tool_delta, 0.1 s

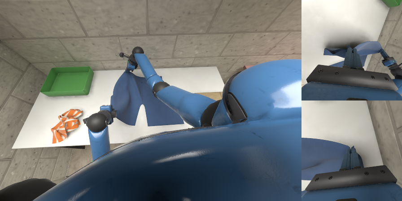R -195 666 612, -50 86 8, 3 -8 100, 4. L -238 600 236, -12 83 55, -3 -55 83, 4. Base. Head -22 63. Camera 814, 0 89 45, 100 0 0

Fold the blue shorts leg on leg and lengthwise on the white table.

R494502493501511499498 L487503493499510501499 B500500500
